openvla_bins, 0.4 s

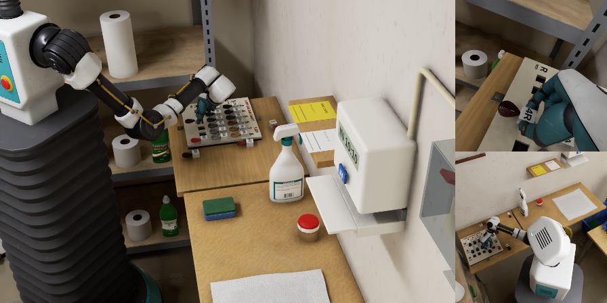R -105 -121 2259, -31 77 55, -13 -61 78, 8, tips 15 31 124, 15 62 125, 7 45 63, -10 43 56, -22 42 51. Base. Camera 2092, -5 -81 -58

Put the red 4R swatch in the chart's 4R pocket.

128 102 178 128 127 126 0 128 128 128 128 128 128 128 128 128 128 128 128 128 128 128 128 128 128
